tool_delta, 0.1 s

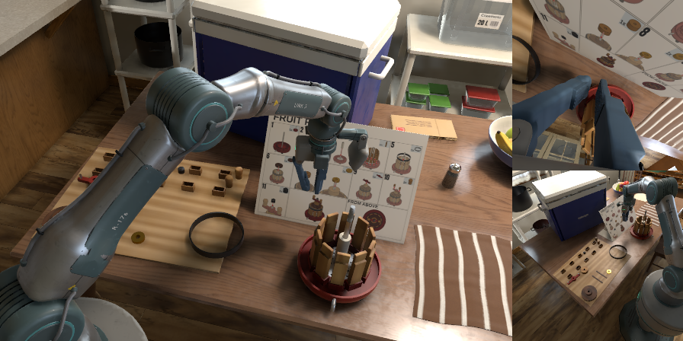R 169 777 800, 0 100 0, 100 0 -6, 13. Base. Camera 1706, 2 67 74, 100 -2 0

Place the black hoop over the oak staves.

R497445534500500506500 B500500500
